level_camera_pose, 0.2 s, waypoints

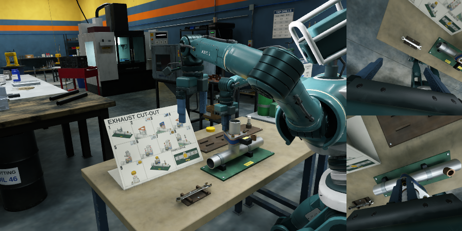R 239 401 1121, 1 100 0, 85 -1 52, 12. L 55 218 751, 0 100 0, 60 0 80, 110. Base. Camera 554, -1 28 96, 100 4 0
R560600530501600500585499552012 L514555438500600500560500580110 B500500500

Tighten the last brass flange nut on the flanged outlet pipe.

R560600530501600500600499509010
